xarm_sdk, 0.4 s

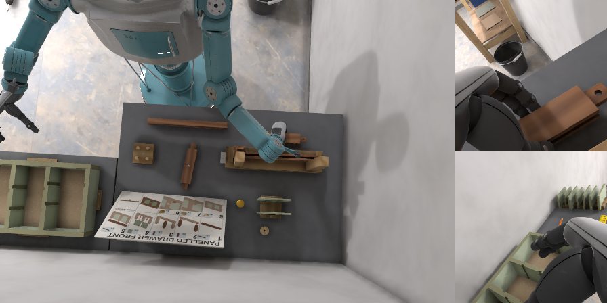R 486 -339 1165, 78 29 -55, 26 -96 -13, 96, tips 15 -12 123, 21 106 124, 4 106 125. L 397 511 821, 13 26 -96, 99 -1 13, 34, tips 15 -23 124, 24 -72 125, 6 -72 125. Base. Camera 637 298 2244, -12 0 -99, -5 100 0
right.set_servo_cartesian([486.5, -339.2, 1164.9, -166.8, -55.7, 4.5])
right.set_gripper_position(850)
right.move_thumb(15.0, -12.0, 123.1)
right.move_index(21.2, 105.6, 124.2)
right.move_middle(4.0, 106.3, 125.3)
left.set_servo_cartesian([396.8, 510.9, 820.9, 172.2, -14.9, 91.7])
left.set_gripper_position(304)
left.move_thumb(14.8, -22.7, 124.1)
left.move_index(24.4, -71.5, 125.1)
left.move_middle(6.3, -72.4, 124.9)
base.move(0.0, 0.0, 0.0)

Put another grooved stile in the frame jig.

right.set_servo_cartesian([486.2, -339.4, 1165.0, -166.8, -55.7, 4.4])
left.set_servo_cartesian([402.8, 547.3, 891.6, 160.0, -21.0, 83.4])
left.set_gripper_position(175)
left.move_thumb(17.5, -48.9, 116.1)
left.move_index(21.9, -56.8, 121.9)
left.move_middle(5.6, -59.4, 120.4)
base.move(0.0, -0.1, 0.0)
